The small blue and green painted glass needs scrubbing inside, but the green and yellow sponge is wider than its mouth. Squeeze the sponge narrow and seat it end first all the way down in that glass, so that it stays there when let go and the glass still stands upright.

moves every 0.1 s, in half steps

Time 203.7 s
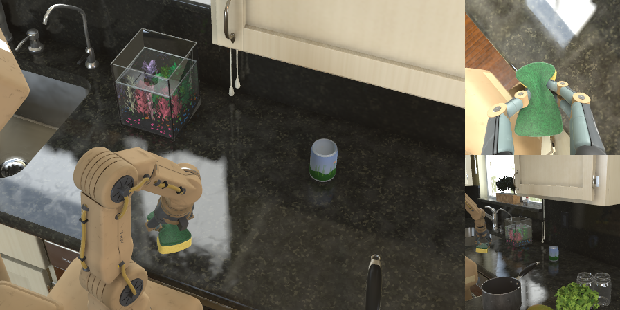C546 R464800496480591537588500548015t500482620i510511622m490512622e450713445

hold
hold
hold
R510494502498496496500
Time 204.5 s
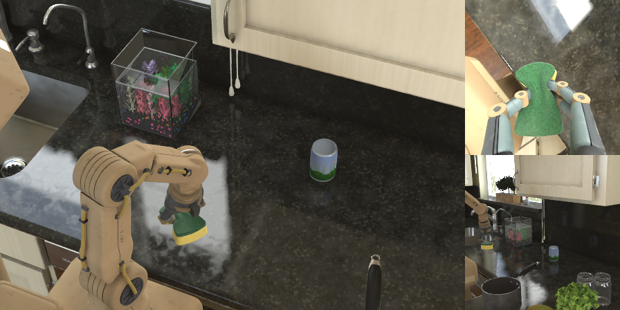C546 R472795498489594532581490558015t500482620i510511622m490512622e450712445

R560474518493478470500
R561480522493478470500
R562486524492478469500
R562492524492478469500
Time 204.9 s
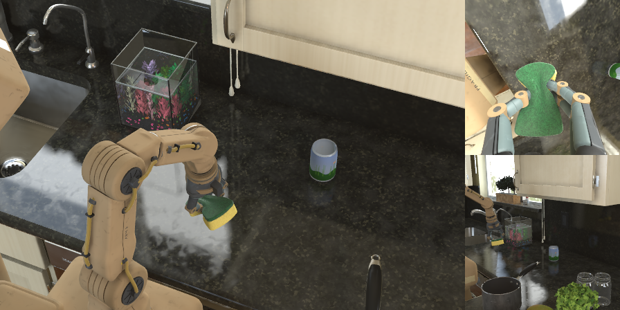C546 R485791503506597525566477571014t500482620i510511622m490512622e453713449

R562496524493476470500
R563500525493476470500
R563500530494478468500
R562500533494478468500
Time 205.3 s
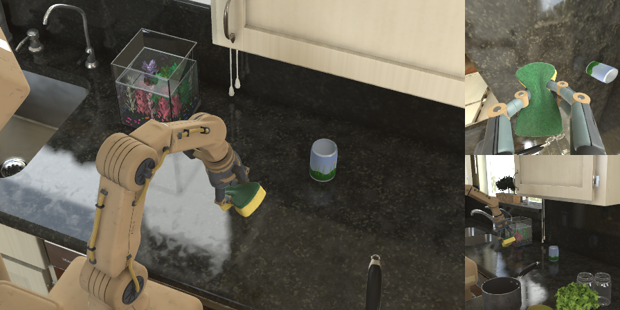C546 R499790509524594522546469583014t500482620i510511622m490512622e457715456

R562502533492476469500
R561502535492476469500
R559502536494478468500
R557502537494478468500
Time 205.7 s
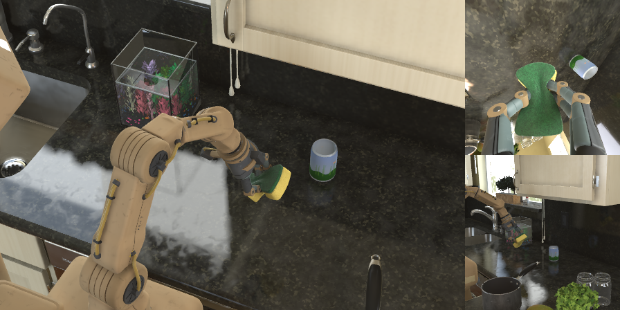C546 R512791517542588522524466591014t500482620i510511622m490512622e461718463

R556502540493476470500
R555500542493476470500
R554502543494476468500
R551502547494476468500
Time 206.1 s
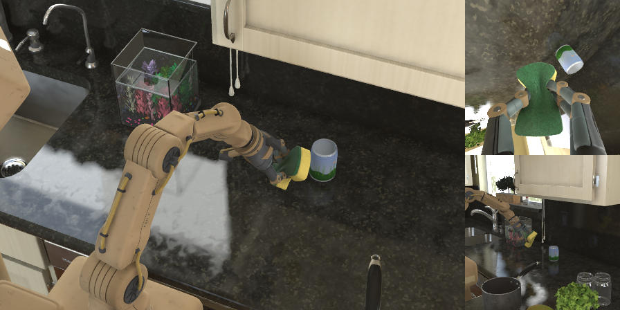C546 R524791526557578526499469595014t500482620i510511622m490512622e465723470

R549502548494476469500
R547504548493476470500
R546504549492478469500
R543504553494476468500
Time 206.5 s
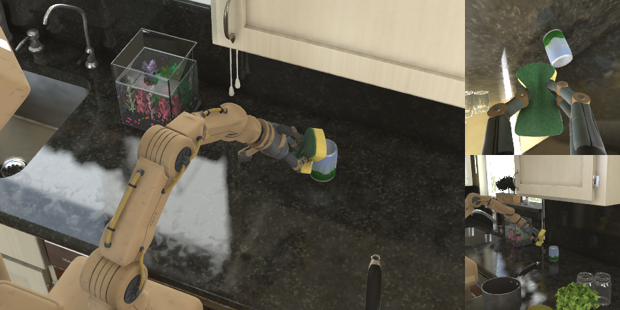C546 R534791537568566532477478595014t500482620i510511622m490512622e469731477

R539506554494476469500
R537508555493476470500
R536510556492476469500
R530510554493478470500
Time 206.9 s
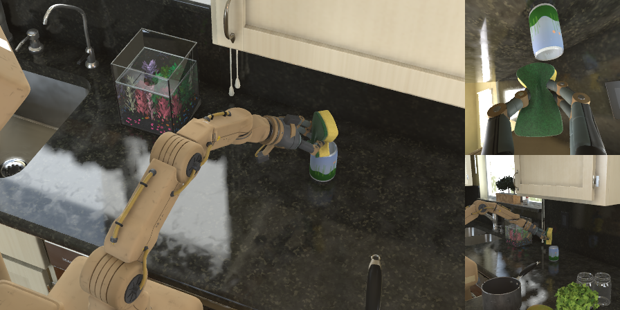C546 R542792549575551541457491590014t500482620i510511622m490512622e473741483

R526510550494480474500
R519510540497482479500
R513508527498488486500
R508504512
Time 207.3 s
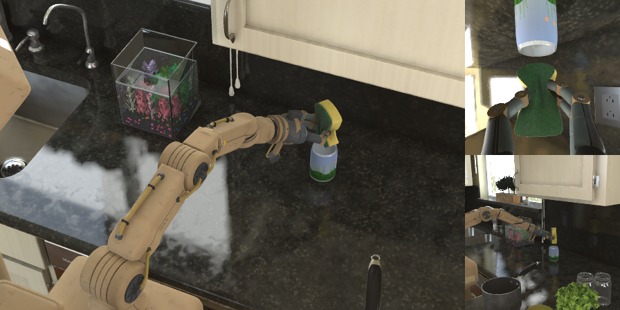C546 R545794557577542548448500585014t500482620i510511622m490512622e475751487

R504500505499498498500
hold
hold
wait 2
R501500497
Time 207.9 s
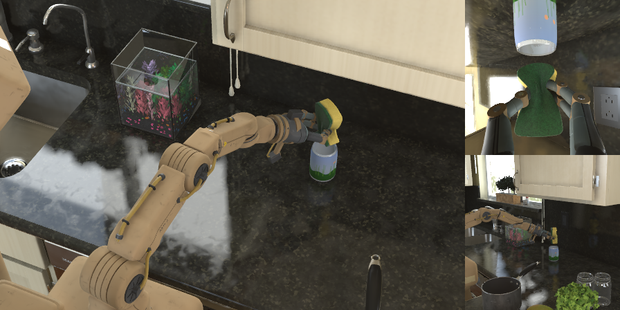C546 R545794557577542548447500585014t500482620i510511622m490512622e475752487

R498500496
hold
hold
hold
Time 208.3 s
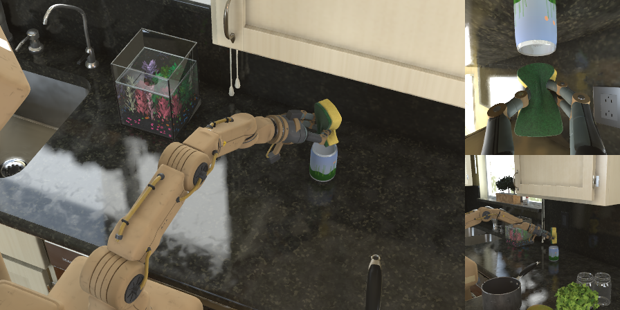C546 R545794557577542548447500585014t500482620i510511622m490512622e475751487

R504502498502500504500
R504502498501500506500
R504504498501498511500
R504504498500498513500
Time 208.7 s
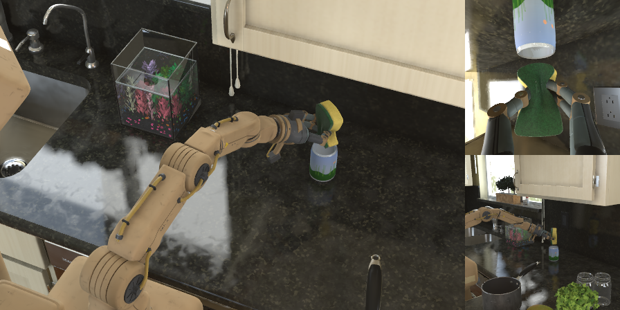C546 R545794557574547549447497584014t500482620i510511622m490512622e476751487

R504504498501500515500
R504504498502500514500
R504504498502498514500
R504504498501498515500
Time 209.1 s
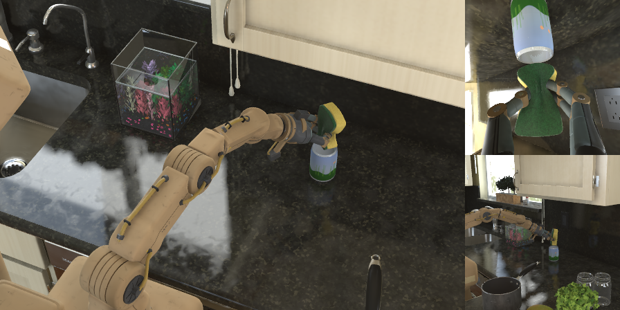C546 R545795557569553549447491584014t500482620i510511622m490512622e477752486

R504504498501498515500
R502504499502498514500
R502506499502500514500
R502508499502498513500
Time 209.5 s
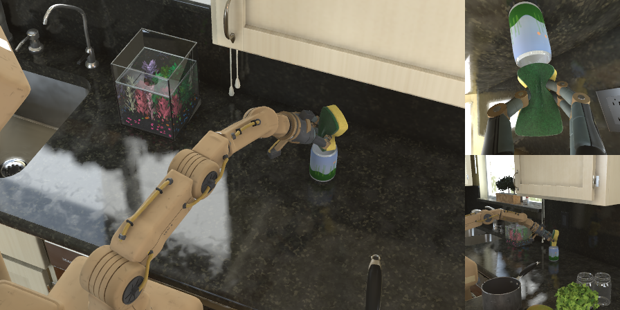C546 R546797557562560551448483584014t500482620i510511622m490512622e479754486

R502512499
R502516499
R500520500501500502500
R500520500
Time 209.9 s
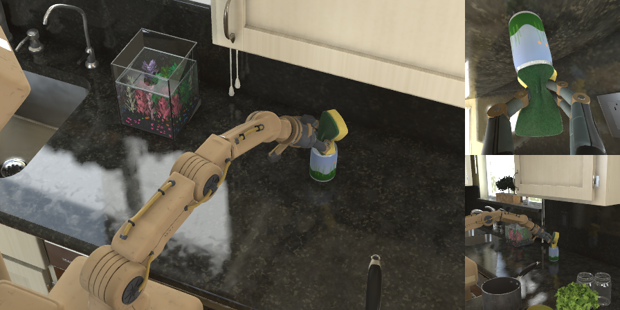C546 R546800557560561551447482583014t500483620i510511622m490512622e480756486

R501520497
R502522499
R503522501
R503522501
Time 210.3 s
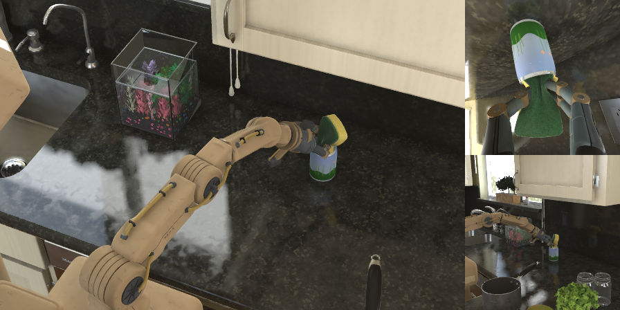C546 R546804557560561551447482583014t500483620i510510622m490512622e480758486

R503518501
R503512501
R502506499
hold
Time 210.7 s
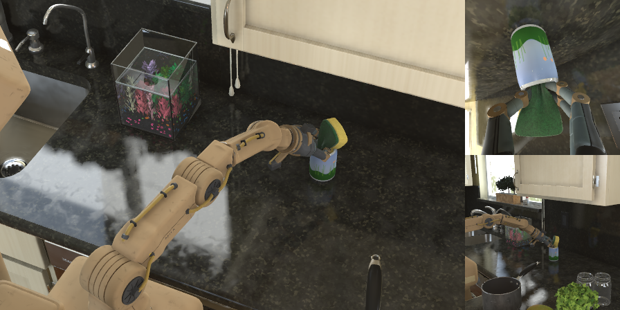C546 R546806557560561551447482583014t500483620i510510622m490512622e481760486

hold
Rt500521491i500484492m500481492
R502502499499500498500t500523489i500482491m500480490
R500498500495502489500m500479490
R499494498493504481500
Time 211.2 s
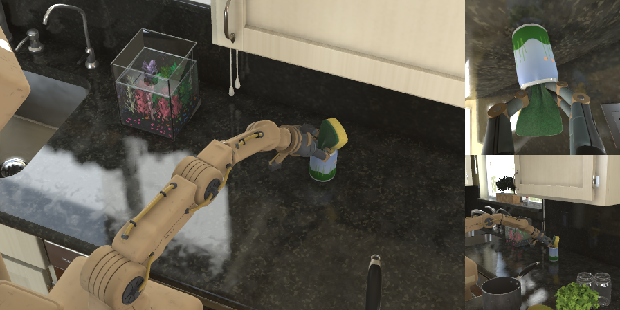C546 R546806557562560550447485584014t500483620i510510622m490512623e480759487

R499490498500504480500
R497490499506502484500t500521491i500484493m500481492
R497494499506500490500t500516494i500490495m500487494
Rt500505499i500501499m500498498
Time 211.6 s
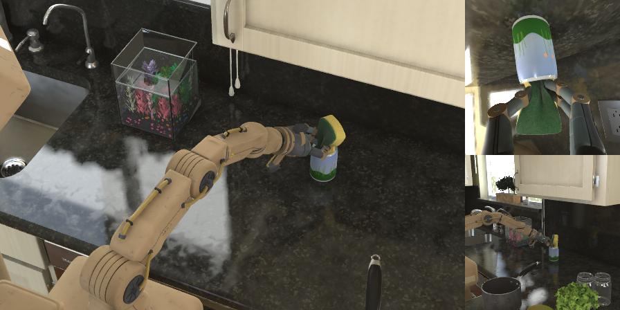C546 R545804557569552550447489584015t500482621i510510622m490513623e478756487

Rt500498501i500508501m500506500
Rt500498501i500509501m500505500
Ri500506500m500502499
Rt500501500i500507500m500502499
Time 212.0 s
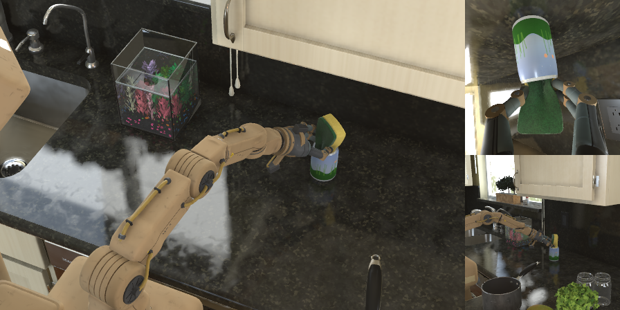C546 R545804556570551550447489584034t500475623i510521623m490524624e478755487

R504500498t500499500i500507500m500502499
Rt500499499i500506499
Rm500498498
Rt500498499i500504499m500501498
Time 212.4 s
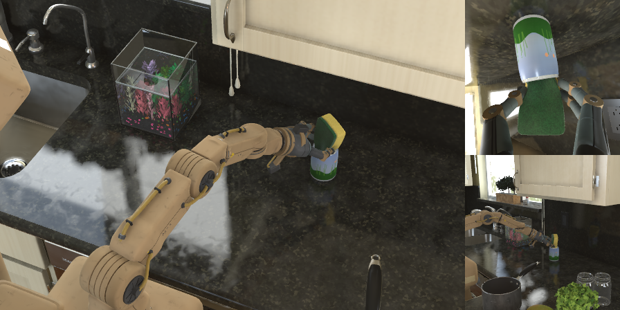C546 R545804556570551550447489584044t500471623i510529623m490529623e478755487

Rt500497499i500503500m500502499
R502500499t500497499m500503499
Rt500493500i500506501m500507500
R504500498t500493500m500507500
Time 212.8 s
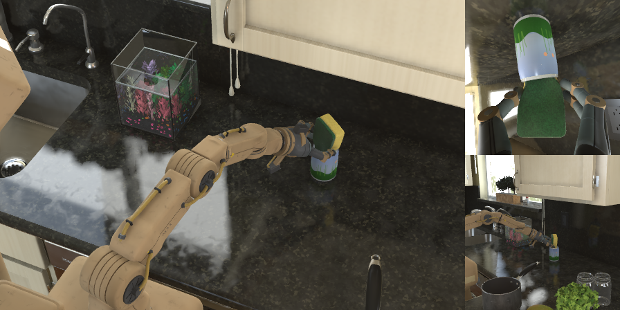C546 R546804556570551550447489584054t500465622i510532623m490534622e478755487

hold
Ri500503500m500502501
Rt500495500i500508500m500505501
Rt500494501i500508500m500506501
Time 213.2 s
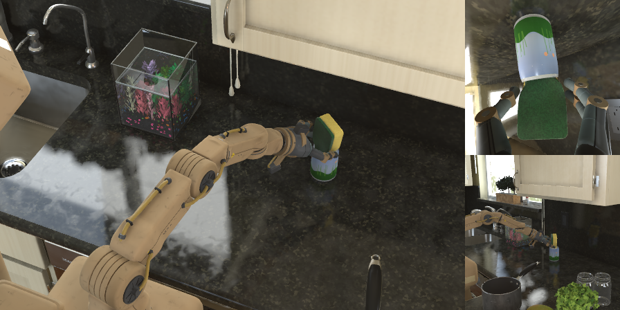C546 R546804556570551550447489584066t500459622i510538624m490540623e478755487

Rt500495500
Rt500498500
hold
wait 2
R503486496
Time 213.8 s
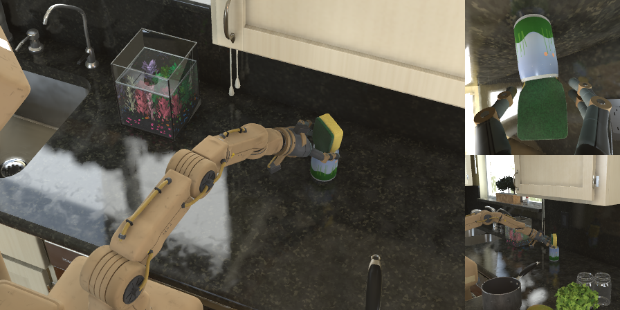C546 R546804556570551550447489584075t500455622i510544624m490545624e478755487

R505470496
R506454493
R506442493
R505438496
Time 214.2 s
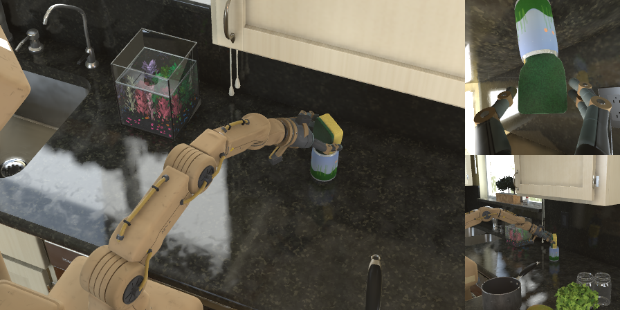C546 R547794555570551550447489584075t500455622i510544624m490545624e478749485

R504442498499498498500
R504452500493496494500
R505462502489492490500
R505476502484486485500
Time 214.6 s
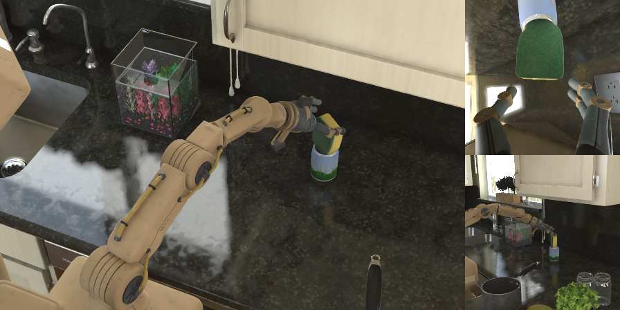C546 R547784555570551550444495583075t500455622i510544624m490545624e477746484

R505486502478484482500
R505490502476482478500
R505490502476482478500m500499500
R505488502476482478500
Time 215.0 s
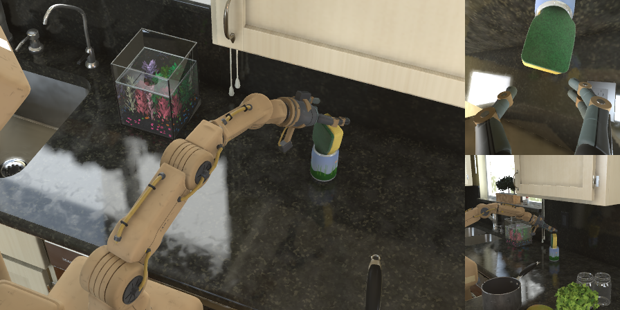C546 R548781555571549551435518574075t500455622i510544624m490545624e477746483

R506488504474482479500
R506490504474482479500
R505492502476484478500m500501500
R505490502476484478500t500504500i500498500m500498500
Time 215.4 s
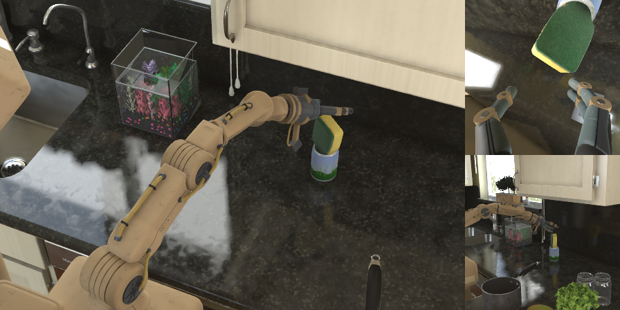C546 R549779556572546551431542559075t500455622i510544624m490544624e477746484

R505490502474484479500t500501500i500499500m500499500
R505492502474484479500t500504500i500498500m500497500
R505492502476482478500t500499500i500500499m500499500
R505494502476482478500t500502500i500498500m500498500
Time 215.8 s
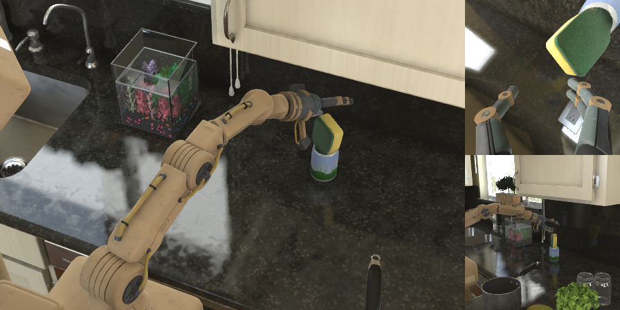C546 R549777557573544552433563540070t500457622i510542623m490542623e477747484

R505494502474484479500t500499500i500501500m500501500
R507496501474486479500i500501500
R505496502476484478500i500501500m500501500
R506496504476484478500
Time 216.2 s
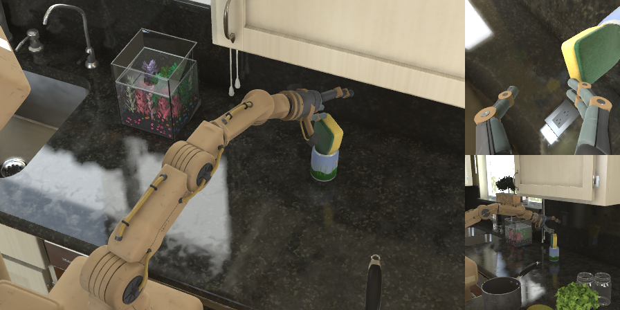C546 R550775557574542553442579519072t500457622i510543623m490543624e478747484

R505498502474486479500
R505498502474486479500
R505498502474484479500
R505498502474484477500i500499500m500499500
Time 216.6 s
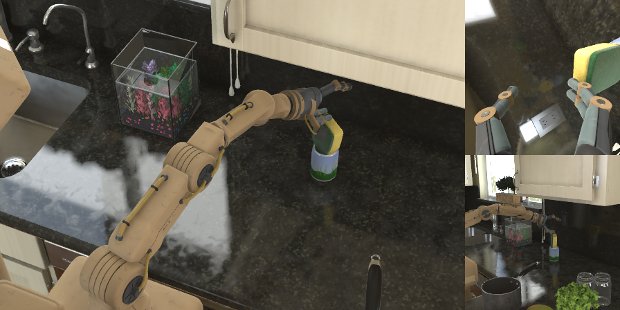C546 R551775558574540554455589496072t500457622i510543623m490543624e478749484

R505500502476486478500
R505500502481490483500
R504500500485492487500
hold
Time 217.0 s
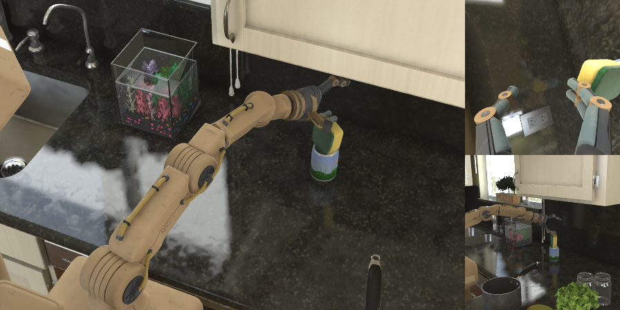C546 R552775558575538554469593478071t500457622i510542623m490542623e478749485

hold
R502506499
R500512500500500500500
R500516500
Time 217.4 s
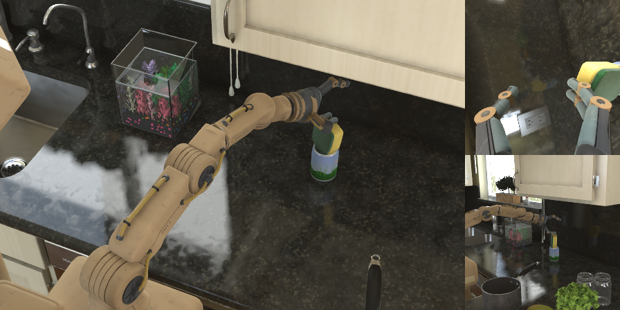C546 R552776558575537554470593478071t500457622i510542623m490542623e478750485

R500520500
R501520502
R501520502
R502522504m500502499
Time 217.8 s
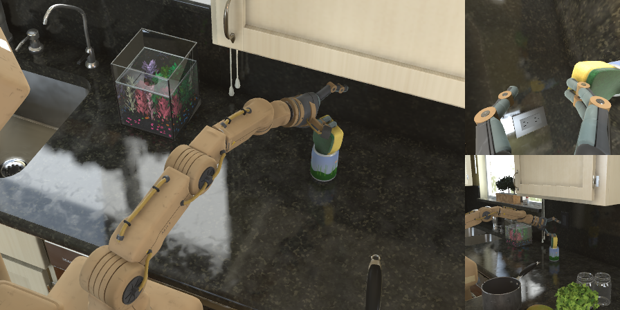C546 R551780559575537554470593478069t500457622i510541623m490540624e478751485

R501522506i500502500m500504499
R503522505
R502524504i500504500m500506500
R503524501i500505500m500507500
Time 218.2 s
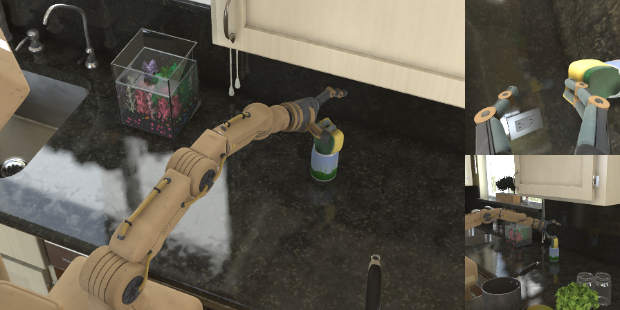C546 R551784559575537554470593478068t500456622i510539624m490538623e479754486

R504524503
R504526503i500507499m500508499
R504528503i500508499m500509499
R505528502i500509499m500510499
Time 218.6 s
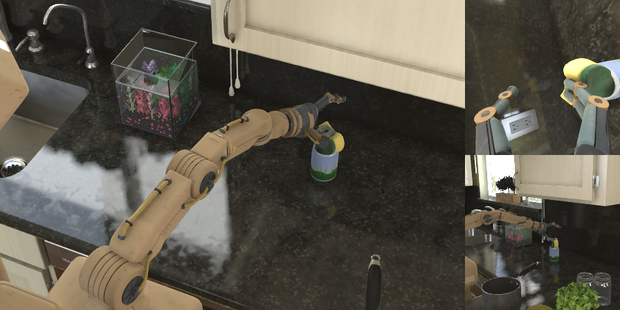C546 R551788559575537554470593478066t500456622i510537623m490538623e479755486

R505528502i500511499m500511499
R506528504i500512499m500512499
R506530504i500513499m500513499
R506530504i500514499m500514499
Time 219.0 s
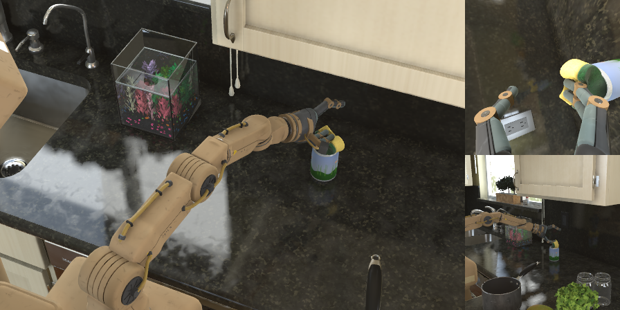C546 R551791559575537555470593478066t500456622i510537623m490537623e479758487

R506532504i500516498m500515499
R509534505i500517498m500516499
R509534505i500518498m500517499
R511532504i500520498m500519498
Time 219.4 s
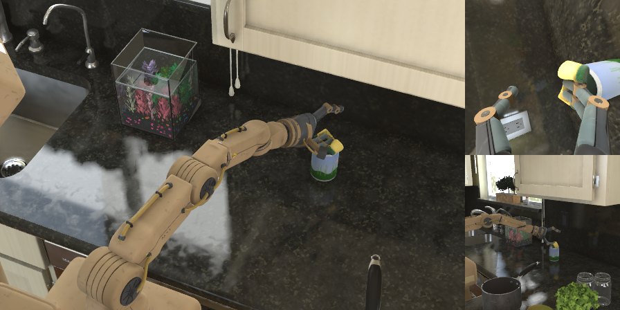C546 R550795559575537555470593478065t500456622i510535623m490536623e479760487

R512530506i500522498m500521498
R512526507i500523498m500522498
Ri500524497m500524497
Ri500525497m500525497
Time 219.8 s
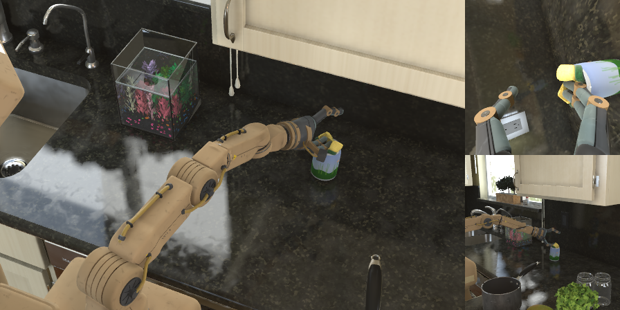C546 R550796559575538555470593478065t500456622i510536623m490536623e479761487

Ri500526496m500525496
Ri500526496m500525496
hold
Ri500524496m500523496
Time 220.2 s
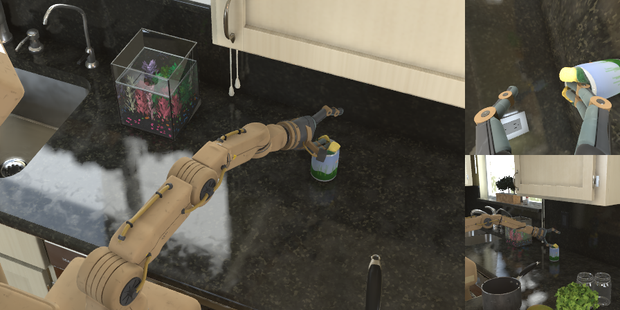C546 R550796559575538555469593478071t500457622i510541623m490543624e479760487

Ri500524496m500521495
hold
hold
Ri500520495m500518495
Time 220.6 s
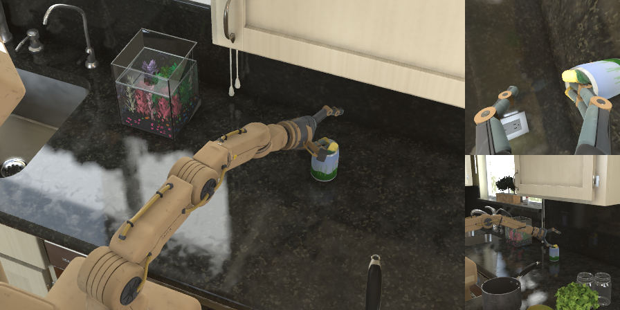C546 R550796559575538555469593478074t500457622i510545624m490545624e480760487

Rm500517495
Ri500517496m500516496
Ri500516496m500515496
Ri500515496
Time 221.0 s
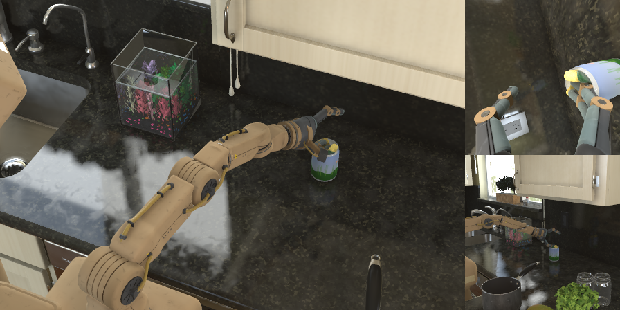C546 R551797559575538555469593478075t500457622i510547623m490545623e480761487

Ri500514496m500514496
Ri500513496
Rm500513497
Ri500513497
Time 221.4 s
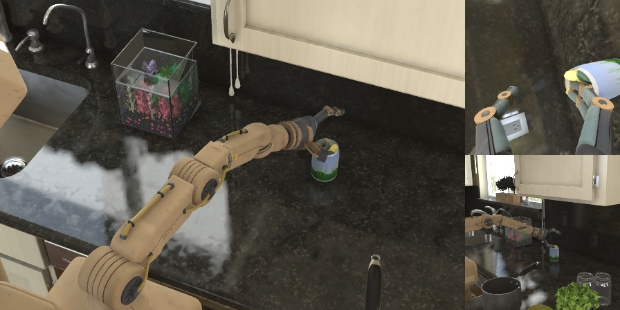C546 R551797559575538555469593478073t500457622i510545623m490544623e480761487

Rm500513497
Ri500512498
Rm500512498
Ri500511498
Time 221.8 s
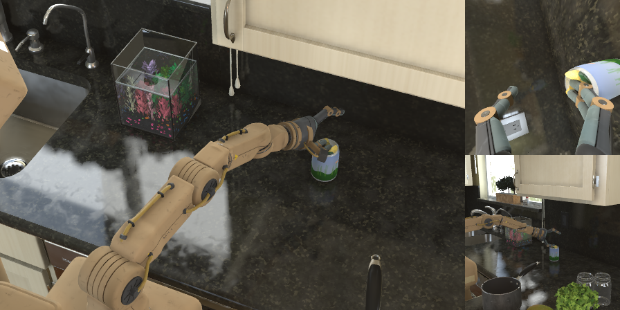C546 R551797559575538555469593478073t500457622i510545623m490544623e480761487

Ri500511498m500512498
Ri500511498
Ri500510498m500511498
hold
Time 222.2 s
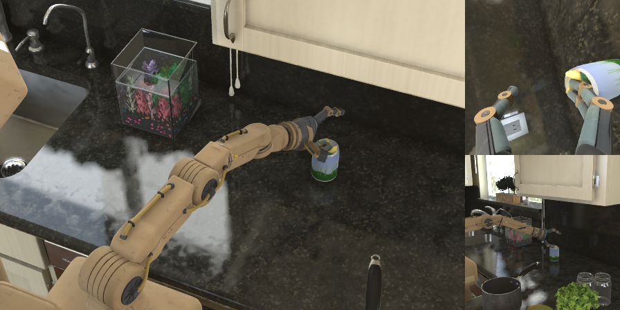C546 R551797559575538554469593478073t500457622i510544623m490544623e480761487

Ri500510499
R506508504i500510499m500511498
R506502504i500509499m500510498
R506492504
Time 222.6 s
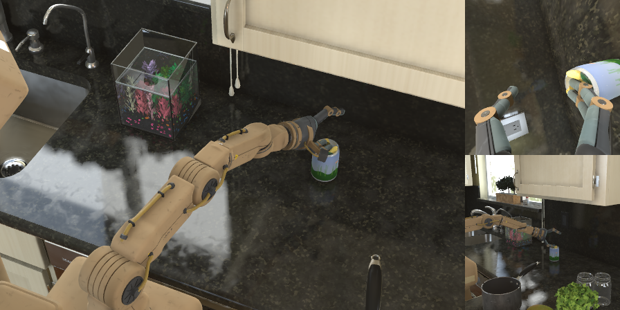C546 R551797560575538554469593478074t500457622i510545623m490545623e479760487

R505482502t500499500i500509499m500510499
R503474501
R499466498t500497500i500508499m500508499
R493458494m500505499
